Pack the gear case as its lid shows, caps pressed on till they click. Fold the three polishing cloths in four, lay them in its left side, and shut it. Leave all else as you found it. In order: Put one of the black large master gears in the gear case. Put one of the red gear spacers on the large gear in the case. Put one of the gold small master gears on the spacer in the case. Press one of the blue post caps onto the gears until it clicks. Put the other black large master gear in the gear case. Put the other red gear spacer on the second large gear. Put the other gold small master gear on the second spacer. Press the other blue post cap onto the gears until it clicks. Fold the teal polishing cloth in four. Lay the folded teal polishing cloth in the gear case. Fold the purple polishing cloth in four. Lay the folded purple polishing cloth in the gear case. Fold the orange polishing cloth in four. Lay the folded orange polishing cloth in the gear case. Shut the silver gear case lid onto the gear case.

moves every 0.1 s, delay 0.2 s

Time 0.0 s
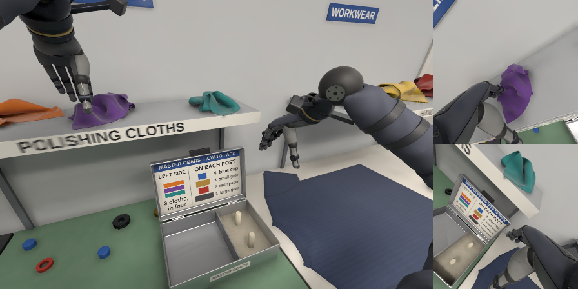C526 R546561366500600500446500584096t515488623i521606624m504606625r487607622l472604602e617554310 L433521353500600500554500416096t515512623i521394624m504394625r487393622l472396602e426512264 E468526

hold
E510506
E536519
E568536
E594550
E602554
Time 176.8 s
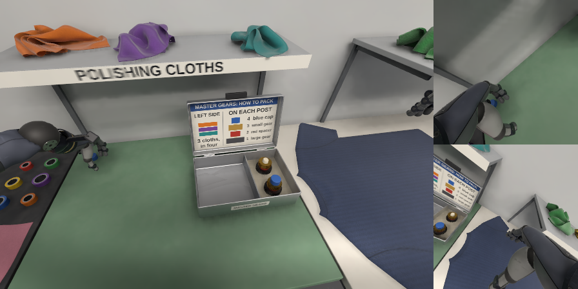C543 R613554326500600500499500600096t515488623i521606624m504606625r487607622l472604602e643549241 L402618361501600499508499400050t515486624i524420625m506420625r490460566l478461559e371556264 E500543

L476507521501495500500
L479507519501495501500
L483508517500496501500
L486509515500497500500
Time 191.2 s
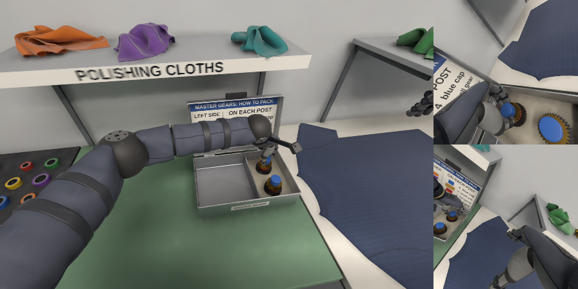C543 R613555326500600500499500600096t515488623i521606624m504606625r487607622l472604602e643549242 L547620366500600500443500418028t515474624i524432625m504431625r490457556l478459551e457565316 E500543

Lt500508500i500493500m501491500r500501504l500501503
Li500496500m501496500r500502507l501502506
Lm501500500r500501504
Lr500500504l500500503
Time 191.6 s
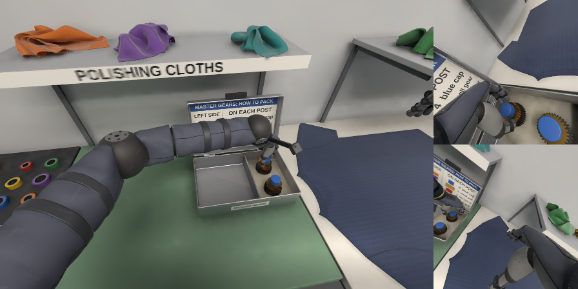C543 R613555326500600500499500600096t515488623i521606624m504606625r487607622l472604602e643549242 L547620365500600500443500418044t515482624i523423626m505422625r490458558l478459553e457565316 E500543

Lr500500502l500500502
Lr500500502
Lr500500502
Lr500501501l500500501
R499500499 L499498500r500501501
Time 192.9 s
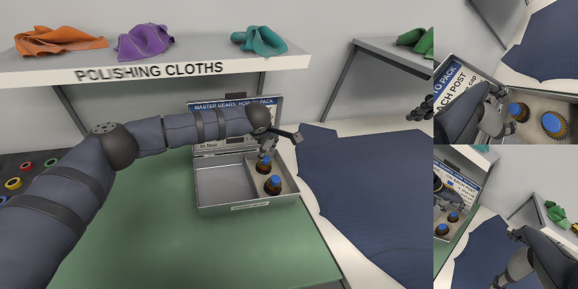C543 R608555322500600501505499600096t515488623i521606624m504606625r487607622l472604602e643555245 L544611364500600500442500418046t515484624i523423626m506422625r490460566l478460559e453560317 E500543

R491500490499504500500 L471494479499498500500
R491500491500503500500 L472494480499498500500
R491500492500503500500 L473495481
R491500492500504500500 L474496481499498501500
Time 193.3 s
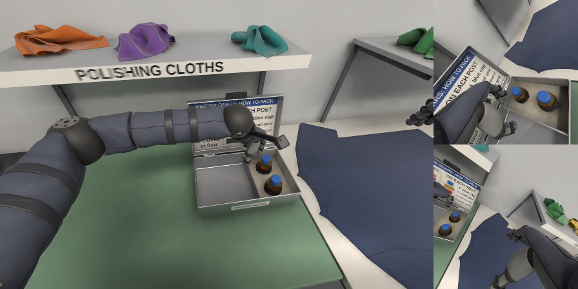C543 R604554317500600500512500599096t515488623i521606624m504606625r487607622l472604602e643554245 L530605354500600501445501416046t515484624i523423626m506422625r490460566l478460559e439557317 E500543

R491500491500504500500 L476497482
R491500490500503500500 L478498483500499500500e477497494
R492500492500503500500 L481499485500499500500e479497494
R493500494e500490494 L483499487499498500500e485497494
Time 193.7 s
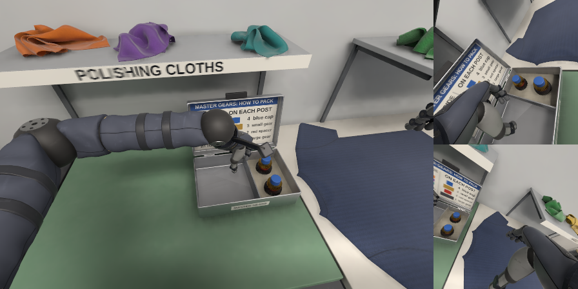C543 R600554314500600500517500599096t515488623i521606624m504606625r487607622l472604602e643553244 L519604346500600500447500415046t515484624i523423626m506422625r490460566l478460559e427557315 E500543

R496500496499501500500e501490493 L485500488
L487499490
L490499492
L492500494500499501500
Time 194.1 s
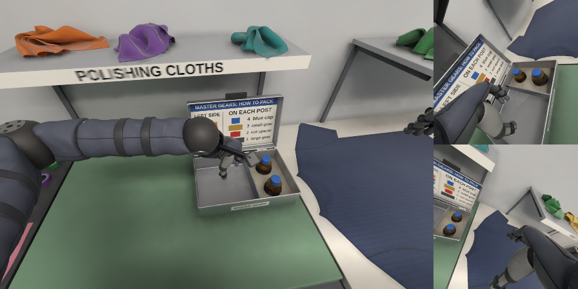C543 R597555311500600500520500598096t515488623i521606624m504606625r487607622l472604602e643551242 L512604341500600500449500414046t515484624i523423626m506422625r490460566l478460559e419556312 E500543

L496500496
L499500499500500500500
L500500500
hold
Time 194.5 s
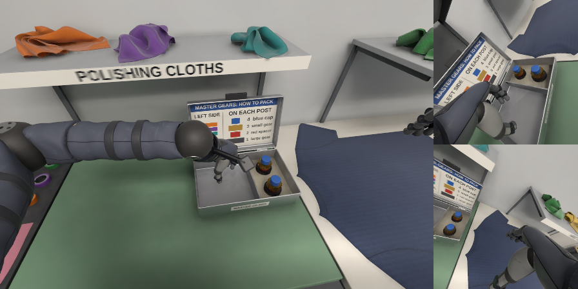C543 R597555311500600500520500598096t515488623i521606624m504606625r487607622l472604602e643550242 L510604338500600500450500413046t515484624i523423626m506422625r490460566l478460559e416556311 E500543

hold
Rr500499500
Ri501500500m501500500r500480501l501492504
Ri502500500m502500500r501448487l503463506
Ri502500500r502438457l507439486
Rr502459447l506447460
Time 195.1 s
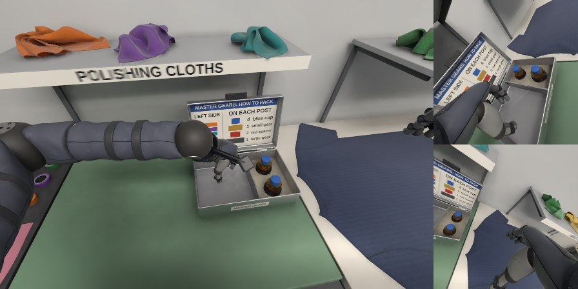C543 R597555311500600500520500598096t515488623i521606624m504606625r487601622l472603603e643550242 L510604338500600500450500414046t515484624i523423626m506422625r490460566l478460559e416556311 E500543

Rr502486461l505474456
Rr501499488l501496474
Rr500500498l500500492
R500499500r500500498l500500498
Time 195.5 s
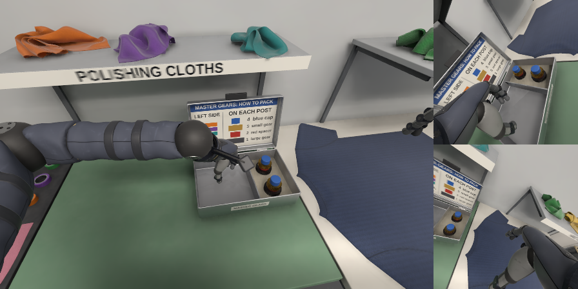C543 R597555311500600500520500598096t515488623i523606624m506606625r490540569l479538567e643550242 L510604338500600500450500414046t515484624i523423626m506422625r490460566l478460559e416556311 E500543

R500496500r500500498l500500498e499498499 L500497500
R500491500r500500498e500493501 L500491500e500491500
R500484500r500500498l500500498e500486501 L500484500e500484500
R500479500l500500498e500480501 L500478499e500478500
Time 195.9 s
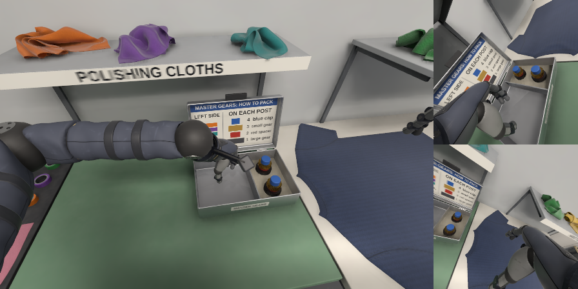C543 R598555311500600500519500598096t515488623i523606624m506606625r490540568l479538563e643550242 L510604338500600500450500414046t515484624i523423626m506422625r490460566l478460559e416556311 E500543

R499474500e500471497 L499474499e500476500
R499470500e500461491 L499471500e500474500
R500473499e500469494 L500474500e500475500
R499479499e500479499 L500478500e500479500
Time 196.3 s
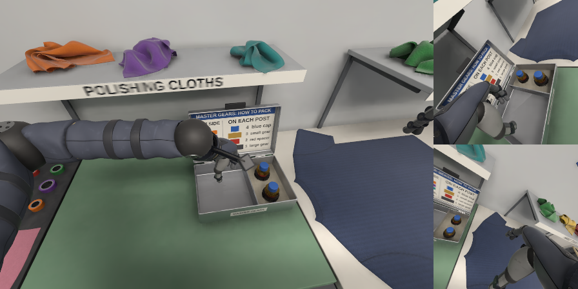C543 R597554311500600500519500598096t515488623i523606624m506606625r490540566l479539560e643550241 L509603338500600500450500414046t515484624i523423626m506422625r490460566l478460559e416557311 E500543

R500480501e500481500 L500480500e500480500
R500480501e500479499 L500480501e500480500
R500481500e500483501 L500482500e500481500
R500481499e500485502 L499482500e500482500
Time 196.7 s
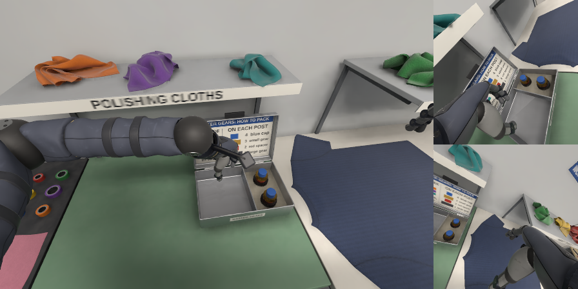C543 R598553311500600500520500598096t515488623i523606624m506606625r490540566l479539560e643547240 L510601338500600500450500414046t515484624i523423626m506422625r490460566l478460559e416556311 E500543

R500481500e500482500 L499481500e500481500
R500482500e500481499 L500481500e500482500
R500483500e500482499 L500483500e500483500
R499484500e500485501 L500485499e500484500
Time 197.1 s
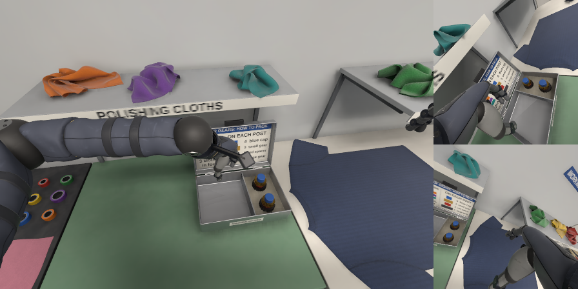C543 R598553311500600500520500598096t515488623i523606624m506606625r490540566l479539560e643547240 L509601338500600500450500414046t515484624i523423626m506422625r490460566l478460559e416555311 E500543

R499485500e500489504 L500485500e500483500
R500488500e500498509 L500488500e500485500
R500493500 L500493500
hold
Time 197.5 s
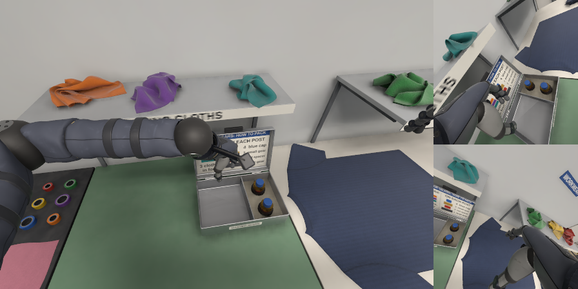C543 R597554311500600500520500598096t515488623i523606624m506606625r490540566l479539560e643549241 L510603338500600500450500414046t515484624i523423626m506422625r490460566l478460559e416556311 E500543

L500500500
hold
hold
B500500501
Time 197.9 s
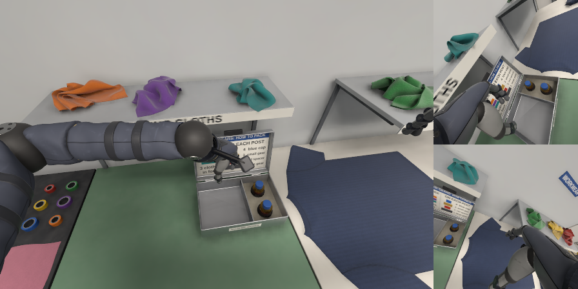C543 R597555311500600500520500598096t515488623i523606624m506606625r490540566l479539560e643550242 L509604338500600500450500414046t515484624i523423626m506422625r490460566l478460559e416556311 E500543

R500500500 B500500509
B500500523
L498500500 B500500538
R497499501 B500500550
B500500559
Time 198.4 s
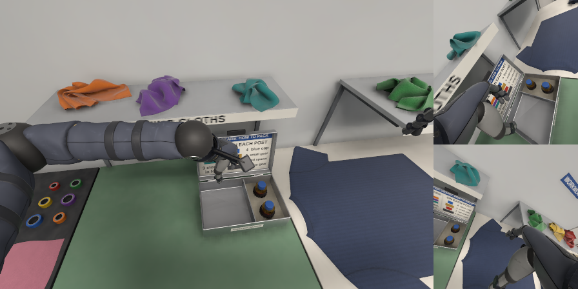C543 R597555311500600500520500598096t515488623i523606624m506606625r490540566l479539560e643550244 L509604338500600500450500414046t515484624i523423626m506422625r490460566l478460559e414556310 E500543

L498500500 B500500566
R500500500 B500500571
R500500500 B500500573
B500500572
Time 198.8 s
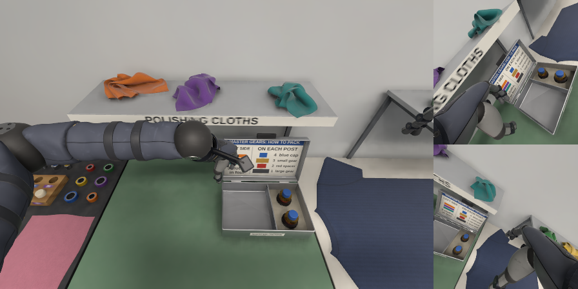C543 R597555311500600500520500598096t515488623i523606624m506606625r490540566l479539560e643549241 L509604338500600500450500414046t515484624i523423626m506422625r490460566l478460559e415556311 E500543

B500500567
B500500560
B500500551
B500500539
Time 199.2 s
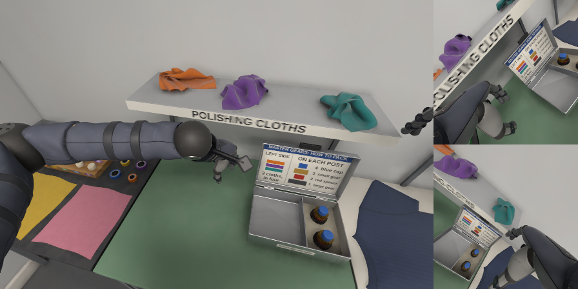C543 R597555312500600500520500598096t515488623i523606624m506606625r490540566l479539560e643549245 L509604338500600500450500414046t515484624i523423626m506422625r490460566l478460559e413556308 E500543

B500500526
R502500499 L502499500 B500500512
R502500498
hold
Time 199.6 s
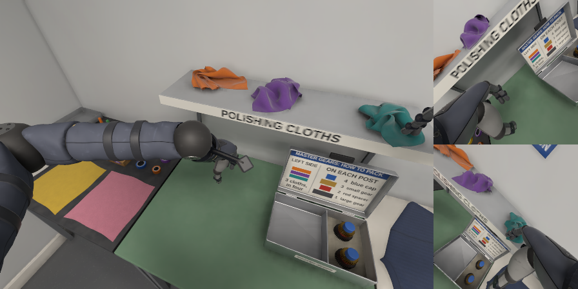C543 R597555312500600500520500598096t515488623i523606624m506606625r490540566l479539560e644549241 L509604338500600500450500414046t515484624i523423626m506422625r490460566l478460559e416556311 E500543

hold
hold
hold
R502500506500503500500t500506501i500490501m500493500 L493501499500501500500
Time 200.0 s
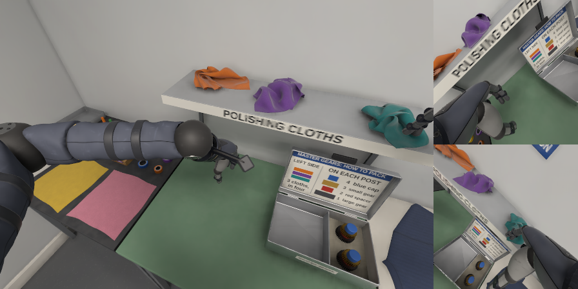C543 R597555311500600500520500598096t515488623i523606624m506606625r490540566l479539560e643551242 L509604338500600500450500414046t515484624i523423626m506422625r490460566l478460559e415556311 E500543

R506500512500505500500t500512501i500485501m500488500 L487503499
R507500515500506500500t500512501i501487500m500488500 L481504498500502500500
R507500517500507500500t500513500i501489500m500488500 L477504497500503500500
R508500518501508500500t500512500i500488500m500488500 L475505497500503500500
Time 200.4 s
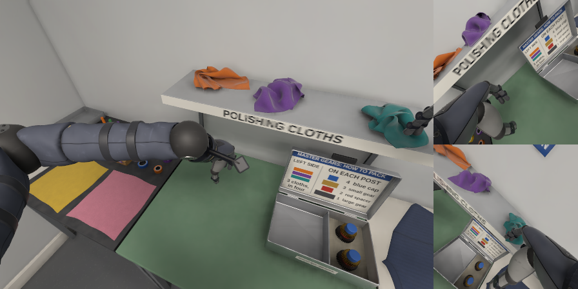C543 R599555314500600499523501597089t515494624i523596626m506600625r490540566l479539560e643545240 L507605338500600500449500414046t515484624i523423626m506422625r490460566l478460559e413557309 E500543

R508501517501508500500t500513500i500487500m500488500 L475505498500502500500
R509501516501508500500t500512500i500488500m500488500 L475505498499502500500
R510501516501508500500t500511500i500488500m500488500 L476505497499503500500
R509502516500508500500t500510500i500489500m500488500 L476505498500503500500e476499482
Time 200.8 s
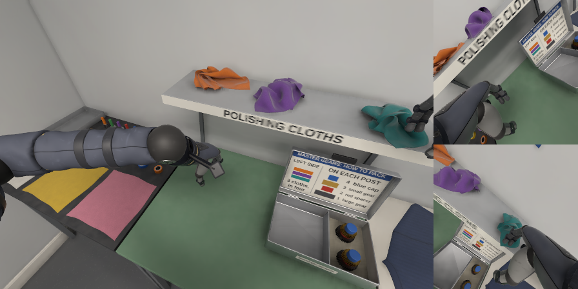C543 R602556321500600500533500594061t515508624i524582625m506586625r490540566l479539560e641531237 L498606337500600501446500416046t515484624i523423626m506422625r490460566l478460559e403558304 E500543

R509502515500508500500t500509500i500495500m501489500 L475505498500503500500e479497482
R509503515501508500500t500509500i500496500m501495500 L474505498500503500500
R510505515501508500500t500503500m500496500 L475505497500503500500
R512507514500508499500i500499500m500499500 L476505497500502500500
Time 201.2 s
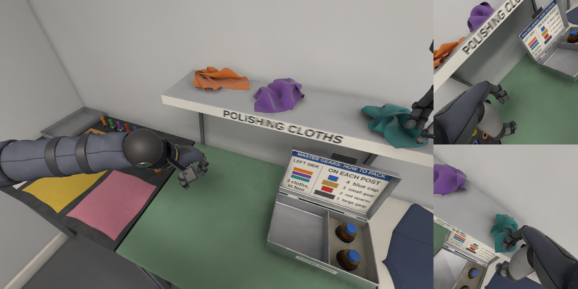C543 R606557328500600499544501590033t515521624i524568625m506571625r490540566l479539560e638522239 L487609336500600500442500418046t515484624i523423626m506422625r490460566l478460559e392558296 E500543

R512508514500507499500t500505499i499496499m500495499r500500499l500501499 L476505498500502500500
R510510512500507500500t500502500i500499500m500499500r500501500 L475505498500503500500
R507511509501507500500t500505499i500497499m500497499 L475505498500503500500
R505511506501505500500t500499500i500502500m500502500r500500501 L475505498499503500500
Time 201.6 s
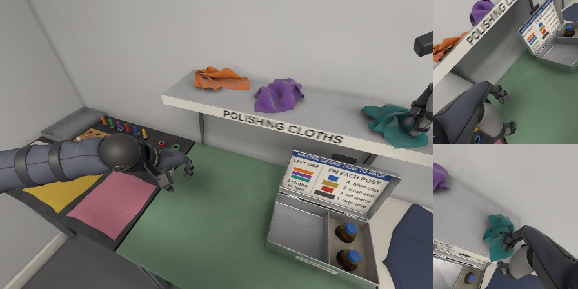C543 R611559334500600499554500584025t515526624i524565625m506566625r490540566l478539560e636517243 L476611335500600500439500421046t515484624i523423626m506422625r490460566l478460559e384558286 E500543

R503511504 L476504497499503500500
R502511502 L476504497500502500500
R501509501 L476505498500502500500
R501505500 L477505498500503500500
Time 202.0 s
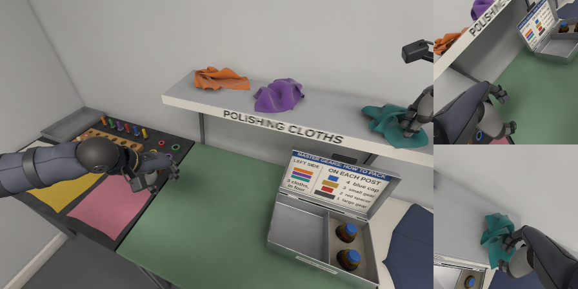C543 R613564338500600500561500579020t515530624i523564625m507564625r490540566l478539559e635516246 L465613334500600500435500424046t515484624i523423626m506422625r490460566l478460559e377558277 E500543

L478505498
L481504498500502500500
L485503499500502500500
L488502499
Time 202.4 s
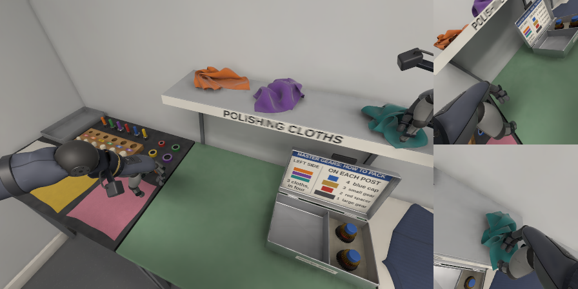C543 R614567338500600500561500579022t515528624i523565625m507566625r490540566l478539559e636517246 L455615333500600500433500426046t515484624i523423626m506422625r490460566l478460559e373557268 E500543

L491502499500501500500
L495501499
hold
hold
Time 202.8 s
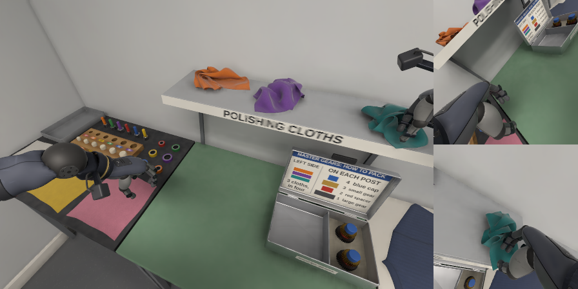C543 R614567338500600500561500579022t515528624i523565625m507566625r490540566l478539559e636517246 L448617332500600500431500427046t515484624i523423626m506422625r490460566l478460559e371557263 E500543

hold
R500503501
R500505501
R500507500
R500507500
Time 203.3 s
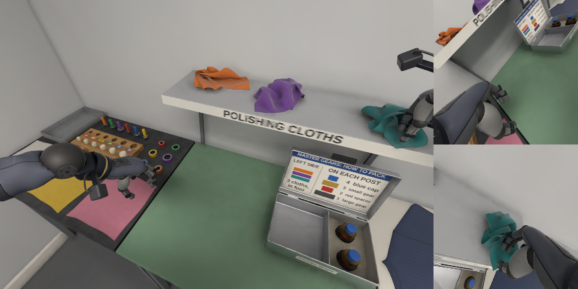C543 R614568339500600500561500579022t515528624i523565625m507566625r490540566l478539559e636517246 L447617332500600500431500428046t515484624i523423626m506422625r490460566l478460559e371557263 E500543

R500506500
R500505501
R500503500
hold
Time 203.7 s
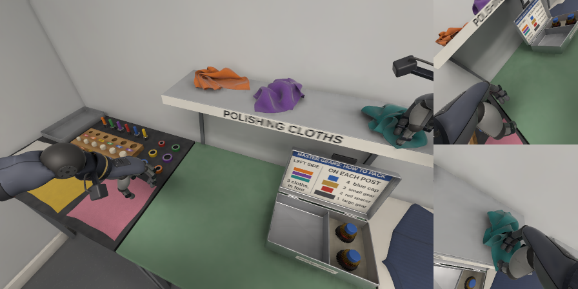C543 R614570339500600500561500579022t515528624i523565625m507566625r490540566l478539559e636518246 L447617332500600500431500428046t515484624i523423626m506422625r490460566l478460559e371557263 E500543

Rt500503500m500499500
Rt501507499i500498500m500497499r500500498l501500499
Rt501511497i500496499m499495498r500500497l501500497
Ri500496499m500495498r500500497
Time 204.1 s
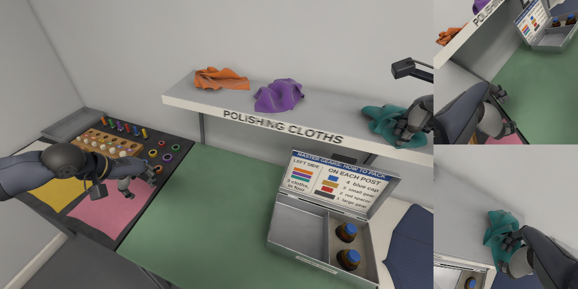C543 R614571339500600500561500579022t515528624i523565625m507566625r490540566l478539559e636518247 L448617332500600500431501428046t515484624i523423626m506422625r490460566l478460559e371557263 E500543

Ri500497499m500497499r500500497l501500497
R500501500t500502500r500500497
Rt499495503i500500501m500499502r500500503l500500503
Rt499495503
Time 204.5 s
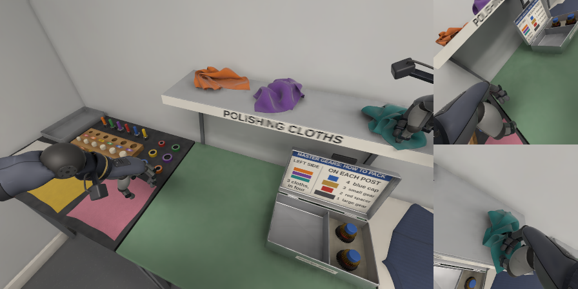C543 R614571339500600500561500579007t516539621i523561624m506561623r490540563l479540557e636518247 L447617332500600500431500428046t515484624i523423626m506422625r490460566l478460559e371557263 E500543

Rt499498502m500498501
Rt500502501i501498501m500496501
Rt500503501
R501501500499500500500t500504500i500497500m500495500
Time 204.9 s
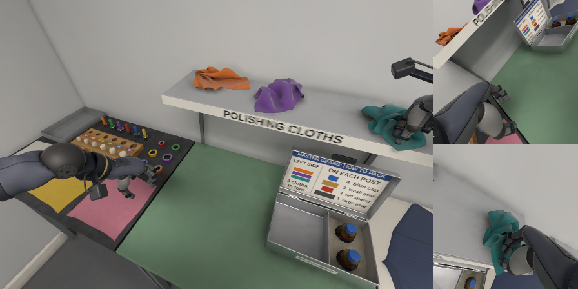C543 R614571339500600500561500579008t515536624i523560625m506559625r490540566l479539559e636518247 L447617332500600500431501428046t515484624i523423626m506422625r490460566l478460559e371557263 E500543

R501500500t500505500i500496501m500494500
R500498501499500501500t500505500m500494500
R500497501498500501500t500505500i500495500m500495500
R500497500t500505499i500493499m500495499
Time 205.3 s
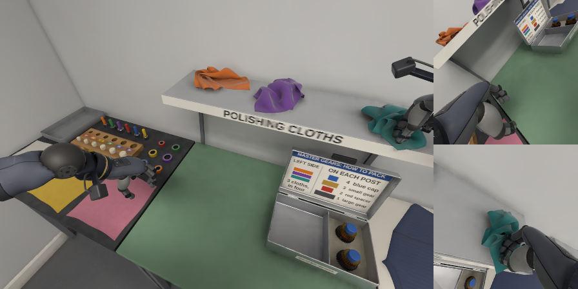C543 R614571339500600500561501579000t515541625i524557626m506552626r490540566l479539559e636518247 L447617332500600500431500428046t515484624i523423626m506422625r490460566l478460559e371557263 E500543

R500496500499500501500t500506499i500493499
Ri500494499
Rt500505498i499498499m499496498
Rt500510496i498496498m499493497r500500498l500500499
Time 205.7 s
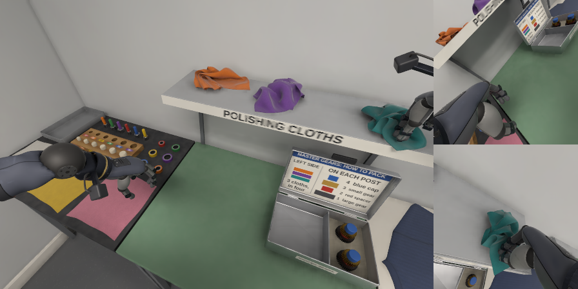C543 R614569339498600497561503579000t516542625i525551626m507550626r490540566l479539559e635517247 L447617332500600500431500428046t515484624i523423626m506422625r490460566l478460559e371557263 E500543

Rt499502499i499501500m500500499r500500499
Rt500501499m500502499
R500500500499500501500t500496500i501509502m500508500r500500501l500500501
Rt500488499i502516501m501515500
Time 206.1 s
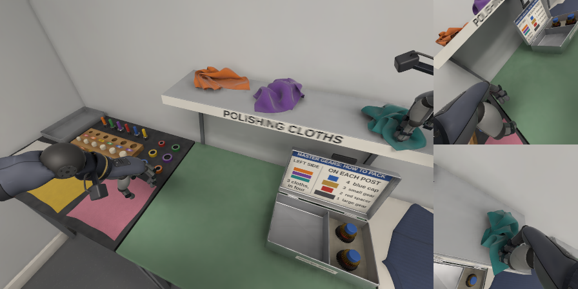C543 R614569339498600497561503579000t515541625i523548625m507550626r490540565l479539558e635517247 L447617332500600500431500428046t515484624i523423626m506422625r490460566l478460559e371557263 E500543

R501499501t501485499m500517500
R501499501499500501500i500515500
R501500500i499509499
R501500500499500501500t500498500
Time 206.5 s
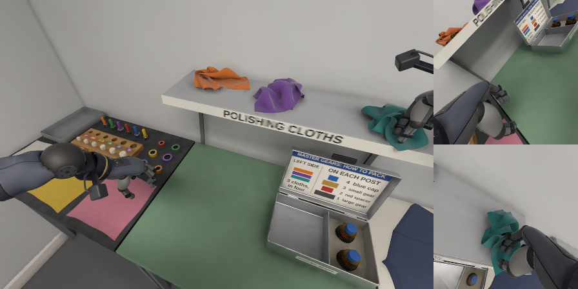C543 R614569339497600496561505579020t515529624i525562626m507566625r490540566l479539559e635517248 L447617332500600500431500428046t515484624i523423626m506422625r490460566l478460559e371557263 E500543

R501500500499500501500
R500500501499500501500
R500500501499500501500
hold
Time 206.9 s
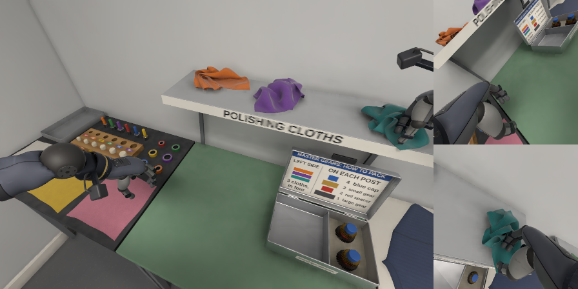C543 R614569339495600494561507579029t515525624i524569625m507569625r490540566l479539559e635517248 L447617332500600500431500428046t515484624i523423626m506422625r490460566l478460559e371557263 E500543

R501500500499500500500
hold
hold
R500502500
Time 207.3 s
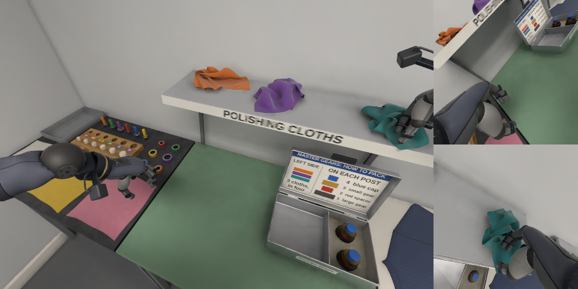C543 R615569340495600493561509579029t515525624i524569625m507569625r490540566l479539559e635516248 L447617332500600500431500428046t515484624i523423626m506422625r490460566l478460559e371557263 E500543

R500504500
R500505500
R500505500
R500506499
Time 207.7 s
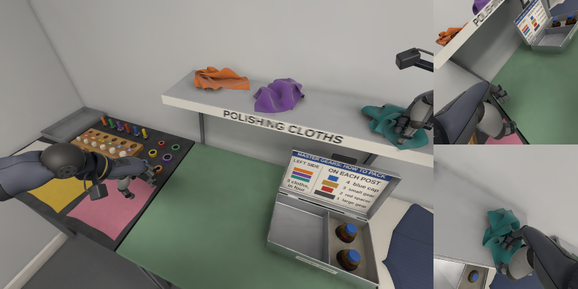C543 R615570340495600493561509579029t515525624i524569625m507569625r490540566l479539559e635516249 L447617332500600500431500428046t515484624i523423626m506422625r490460566l478460559e371557263 E500543

R500507499
hold
hold
R500507499t500505500i500497501m500495500
hold
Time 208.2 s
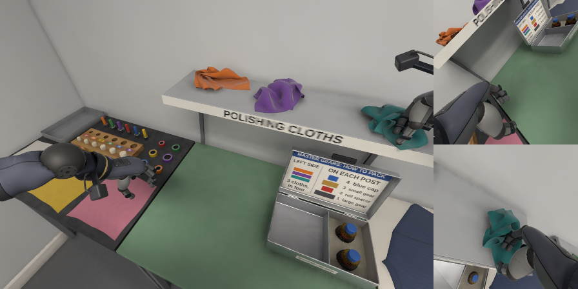C543 R615570340495600494561507579029t515525624i523568625m507569625r490540566l479539559e635517249 L448617332500600500431501428046t515484624i523423626m506422625r490460566l478460559e371557263 E500543

Rt500505500i500497500m500495500
Rm500498499
Rt501511497i500496499m500495498r500500498l500500499
Rt500502499i500501500m500498499r499500500l500499500
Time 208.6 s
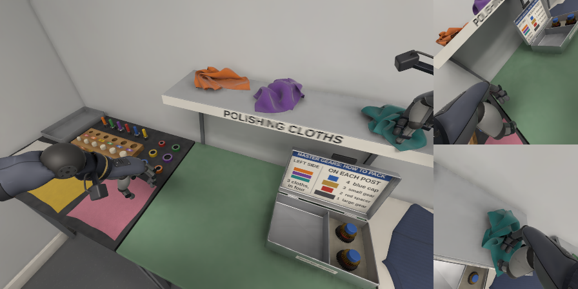C543 R615570340495600495561507579019t515530624i523563625m506564625r490540566l479539559e635517249 L448617332500600500431501428046t515484624i523423626m506422625r490460566l478460559e371557263 E500543

Rt500509498i500498500m499495499r500501499l501500499
Rt499497501i501504502m500501501r500500501l501500501
Rt500505499i500500501m500498500r500500499l500500499
Rt499493502i501503502m500504501r500500501l500500501
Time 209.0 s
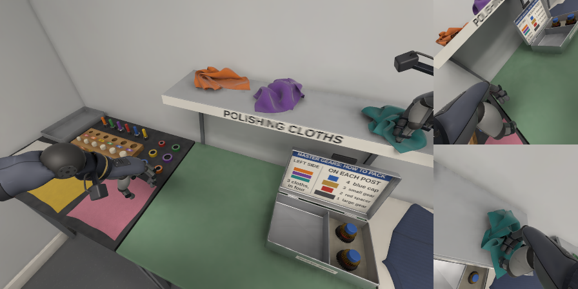C543 R615571340495600494561508579007t516537623i523560623m506559624r490540565l479539559e635517249 L448617332500600500431501428046t515484624i523423626m506422625r490460566l478460559e371557263 E500543

Ri501504502m500503501
Rt500492501i501507502m500505501
R501505501t500492500i501513502m500507500
R502505502i501515502m500508500
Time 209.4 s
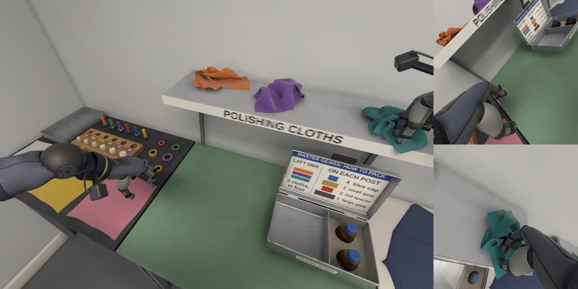C543 R615571340495600494561508579012t515533624i523559624m506562625r490540565l479539559e635517249 L448617332500600500431501428046t515484624i523423626m506422625r490460566l478460559e371557263 E500543

R504505504500501500500i501515502m500507500
R504505504i501513502m500502501
R504505504i501511501m500499500
R505505504
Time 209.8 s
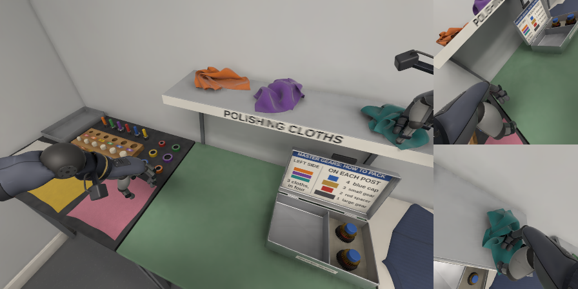C543 R615570341495600495561507579029t515525624i523568625m506571625r490540566l479539560e635517249 L448617332500600500431501428046t515484624i523423626m506422625r490460566l478460559e371557263 E500543

R504505504499500500500
R504505504i501506501
R503505503499500500500i501504501
Ri501503502
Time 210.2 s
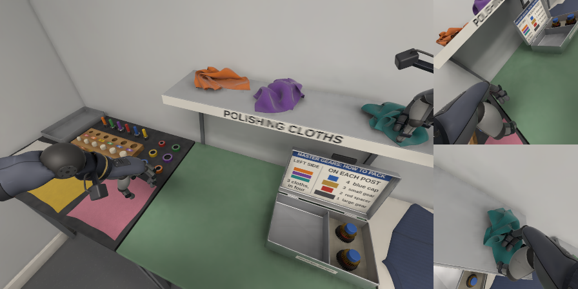C543 R616570342496600495561506579031t515525624i524573625m506569625r490540566l479539560e635516250 L448617332500600500431501428046t515484624i523423626m506422625r490460566l478460559e371557263 E500543

hold
Ri501503501
R501505500i501502501
R501503500500500500500
R501500500501500499500i501501500
